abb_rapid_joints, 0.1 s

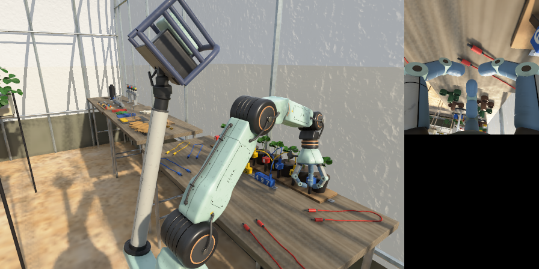R joints -8 18 78 -15 83 41, 500 5 94, -15 -25 -96, 87 -50 -1, 23, tips 0 -20 132, 17 10 133, -16 10 133. Torso joints 68. Base. Camera -275 -479 561, 50 81 -30, 85 -52 -1
MoveAbsJ [-7.7,17.9,77.5,-14.9,82.5,40.7], vmax, fine, tool0;
g_MoveTo 22.9;
Set_thumb [0.0,-19.6,132.2];
Set_index [17.0,10.0,132.6];
Set_middle [-16.4,9.8,132.6];
Set_torso [68.0];
Set_base [0.0,0.0,0.0];

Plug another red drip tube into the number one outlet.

MoveAbsJ [0.3,27.1,65.0,-3.8,94.2,32.5], vmax, fine, tool0;
g_MoveTo 23.3;
Set_thumb [0.0,-19.7,132.2];
Set_index [16.9,9.9,132.6];
Set_middle [-17.1,10.2,132.3];
